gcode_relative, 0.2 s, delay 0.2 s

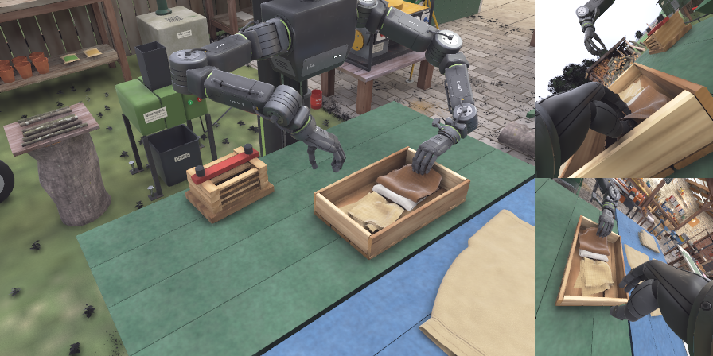R 492 -340 230, 0 0 -100, 57 82 0, 34, tips 12 16 105, 18 62 105, 4 63 105, -10 63 102, -23 65 92. L 529 10 68, -2 -42 -91, 5 90 -42, 8, tips 13 -29 104, 18 -50 105, 3 -50 106, -11 -50 103, -23 -51 92. Base. Camera 1135 -944 858, -66 45 -60, 60 80 -6

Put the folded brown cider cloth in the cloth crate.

T2 G91 G1 X0.2 Y1.1 Z3.4 A2.1 B0.0 C0.1 S21.1
T2 M100 (thumb) 0.0 2.0 0.0
T2 M100 (index) 0.0 -1.9 -0.1
T2 M100 (middle) 0.1 -3.3 0.0
T2 M100 (ring) 0.0 -3.3 0.0
T2 M100 (little) 0.0 -3.8 0.0
